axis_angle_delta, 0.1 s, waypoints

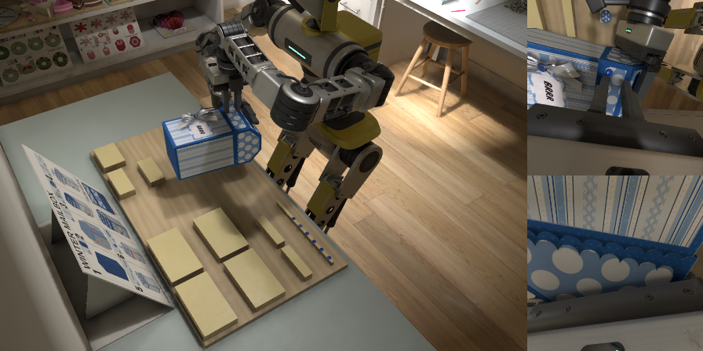R 295 32 139, 19 98 1, 38 -6 -92, 105. L 316 -8 228, 1 0 -100, -98 18 -1, 20. Base. Camera 854 924 1018, -41 -59 -70, -83 56 2

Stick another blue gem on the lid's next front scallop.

right position: 0.1 -0.1 0.2; rotation: -0.13 0.99 0.10 0.9; gripper: 7.0
left position: -0.2 0.4 0.6; rotation: 0.30 0.63 0.71 0.6; gripper: 1.9
base: 0.0 0.0 0.0
